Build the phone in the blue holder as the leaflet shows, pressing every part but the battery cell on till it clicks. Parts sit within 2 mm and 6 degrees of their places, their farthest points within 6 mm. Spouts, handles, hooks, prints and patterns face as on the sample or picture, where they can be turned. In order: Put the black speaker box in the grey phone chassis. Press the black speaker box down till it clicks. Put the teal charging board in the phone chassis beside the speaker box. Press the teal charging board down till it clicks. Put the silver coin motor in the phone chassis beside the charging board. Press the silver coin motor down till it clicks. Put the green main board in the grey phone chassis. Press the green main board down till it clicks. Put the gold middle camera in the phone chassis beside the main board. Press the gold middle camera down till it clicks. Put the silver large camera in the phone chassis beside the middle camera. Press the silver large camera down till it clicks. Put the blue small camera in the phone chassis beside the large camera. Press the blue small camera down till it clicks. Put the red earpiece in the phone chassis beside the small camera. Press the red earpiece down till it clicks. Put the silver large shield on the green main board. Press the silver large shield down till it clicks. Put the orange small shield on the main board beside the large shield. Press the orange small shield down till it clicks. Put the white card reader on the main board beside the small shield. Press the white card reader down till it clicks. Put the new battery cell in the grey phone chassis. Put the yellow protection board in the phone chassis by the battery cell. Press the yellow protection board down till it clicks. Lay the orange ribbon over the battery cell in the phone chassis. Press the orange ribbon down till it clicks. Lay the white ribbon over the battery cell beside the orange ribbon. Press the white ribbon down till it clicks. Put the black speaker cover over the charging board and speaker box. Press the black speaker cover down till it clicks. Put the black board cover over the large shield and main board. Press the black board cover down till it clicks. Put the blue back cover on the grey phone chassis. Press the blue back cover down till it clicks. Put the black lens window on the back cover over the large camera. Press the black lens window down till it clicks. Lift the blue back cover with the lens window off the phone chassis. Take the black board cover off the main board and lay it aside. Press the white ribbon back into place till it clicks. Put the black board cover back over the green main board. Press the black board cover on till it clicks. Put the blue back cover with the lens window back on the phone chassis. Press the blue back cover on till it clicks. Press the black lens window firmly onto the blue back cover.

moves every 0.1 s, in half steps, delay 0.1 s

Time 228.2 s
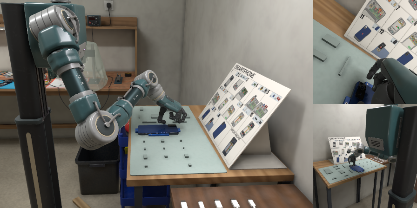C520 R519608491503600505600497504035t515512611i516580611m506544568r490540560l479539554e459580414

R466498498510500522500i500500501m500500503r500501503
R468500498509500520500m500500502r500500502l500500502
R476500500505500515500r500500502
R486498501l500500502
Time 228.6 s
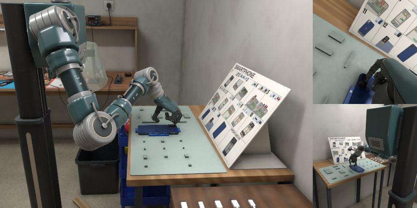C520 R512607491489599511599510504039t515510614i515583615m506543573r490540564l478539558e457580413

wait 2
R498500502500500500500
hold
R500502502
R500506502500502500500
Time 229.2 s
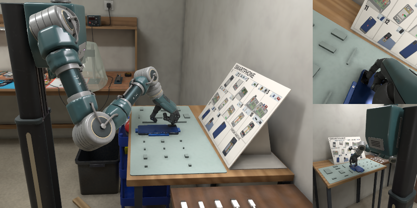C520 R510607491485598512599514505038t515511614i515583615m506543574r490540566l478539560e457580412

R500514502
R498520502
R498522502500500502500
R496528499501500506500
